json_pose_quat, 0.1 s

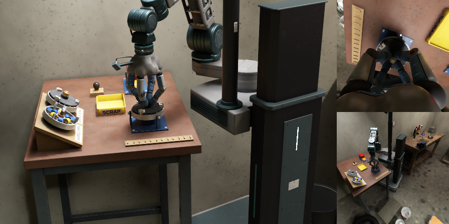R 30 428 89, 0 0 -100, 69 -72 0, 15, tips 0 -16 156, 17 0 157, 0 17 157, -18 0 157. Base. Camera -1363 1110 714, 81 -44 -40, -49 -87 -3
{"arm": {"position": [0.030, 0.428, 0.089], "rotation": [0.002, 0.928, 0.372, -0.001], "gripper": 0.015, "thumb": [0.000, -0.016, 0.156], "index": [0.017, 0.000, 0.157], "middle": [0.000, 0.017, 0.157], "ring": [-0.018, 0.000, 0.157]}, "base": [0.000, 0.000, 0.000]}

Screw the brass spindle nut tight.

{"arm": {"rotation": [0.002, 0.929, 0.371, -0.001], "gripper": 0.000, "thumb": [0.000, -0.012, 0.155], "index": [0.010, 0.000, 0.153], "middle": [0.000, 0.009, 0.153], "ring": [-0.010, 0.000, 0.153]}}
